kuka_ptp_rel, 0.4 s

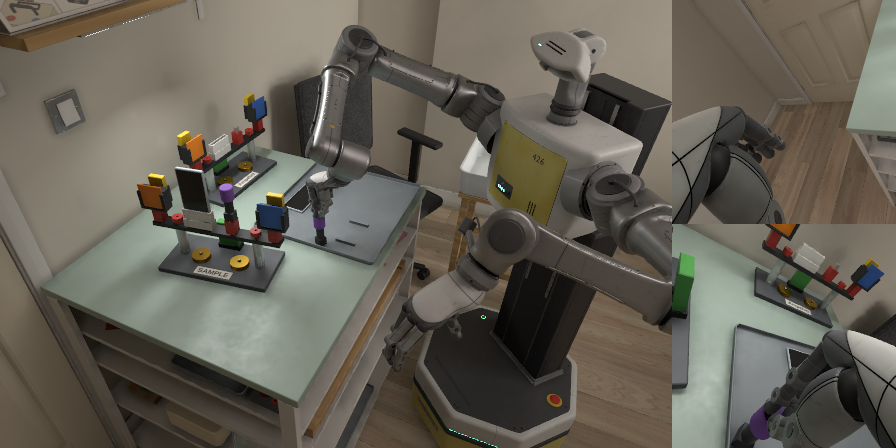R joints 108 51 -107 100 -93 94 -39, 581 -214 114, 1 0 -100, 24 -97 0, 0, tips 17 41 132, 27 55 136, 6 55 134, -11 45 63. L joints 66 86 -48 126 72 -76 60, 605 340 231, 0 0 -100, -100 0 0, 104, tips 9 10 133, 25 -112 135, 6 -113 135, -11 -113 131. Torso joints 623. Base. Camera 936 763 872, -30 -73 -61, -93 38 0

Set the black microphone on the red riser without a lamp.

R: PTP_REL {A1 0.74, A2 0.40, A3 0.39, A4 0.14, A5 0.51, A6 0.72, A7 -0.43}
R: GRIP(49.0)
R: SET_thumb({thumb_x -3.2, thumb_y -18.4, thumb_z 0.9})
R: SET_index({index_x -1.7, index_y 19.1, index_z -1.5})
R: SET_middle({middle_x 0.3, middle_y 21.2, middle_z 0.3})
R: SET_ring({ring_x 0.0, ring_y -1.2, ring_z 6.3})
L: PTP_REL {A1 -0.19, A2 0.22, A3 0.04, A4 0.20, A5 -0.05, A6 0.21, A7 0.06}
SET_torso({t1 0.9})
